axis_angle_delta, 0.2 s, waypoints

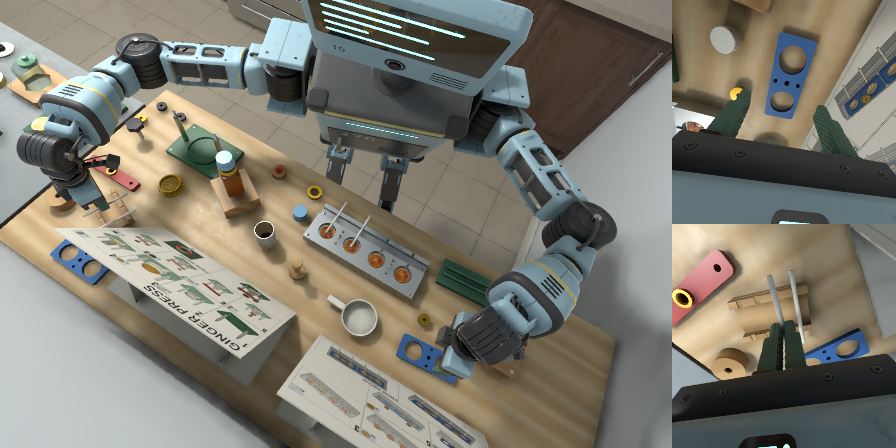R 425 -630 80, 0 -1 -100, 65 76 -1, 5. L 606 223 105, 0 0 -100, 97 -25 0, 76. Base. Camera 752 -49 888, -45 -1 -89, -19 98 8

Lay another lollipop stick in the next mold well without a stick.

right position: -0.2 3.8 4.4; rotation: 0.09 0.23 0.97 2.1; gripper: 0.5
left position: 0.0 0.0 0.0
base: 0.0 0.0 0.0
